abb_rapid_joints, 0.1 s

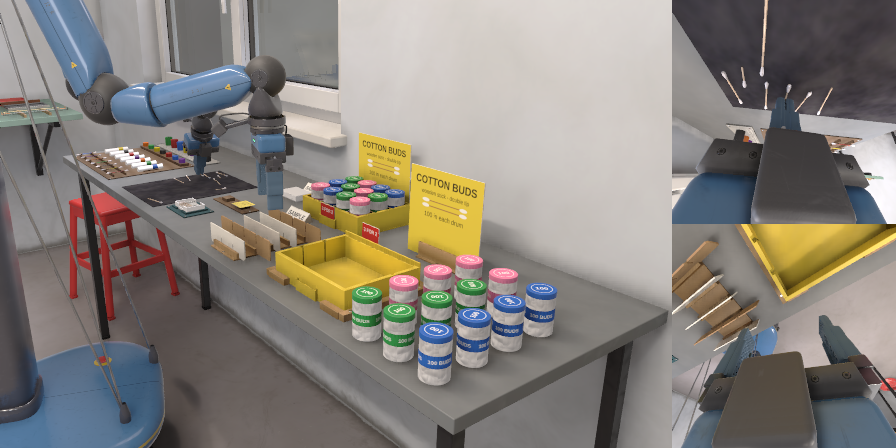R joints 26 16 89 0 -105 -26, 483 -416 162, 0 0 -100, 0 -100 0, 94. L joints 11 2 80 -25 -84 -84, 407 374 32, -10 41 -91, -97 -24 0, 1. Torso joints 736. Base. Camera 275 -1599 511, 26 91 -32, 96 -28 -1
T_ROB_R: MoveAbsJ [26.5,15.7,89.3,0.0,-105.1,-26.5], vmax, fine, tool0;
T_ROB_R: g_MoveTo 94.0;
T_ROB_L: MoveAbsJ [10.9,1.6,80.3,-25.1,-84.0,-83.7], vmax, fine, tool0;
T_ROB_L: g_MoveTo 0.5;
Set_torso [735.6];
Set_base [0.0,0.0,0.0];

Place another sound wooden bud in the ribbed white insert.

T_ROB_L: MoveAbsJ [6.2,-0.2,84.6,-24.7,-88.6,-80.1], vmax, fine, tool0;
T_ROB_L: g_MoveTo 0.0;
Set_base [-0.1,-0.2,0.0];
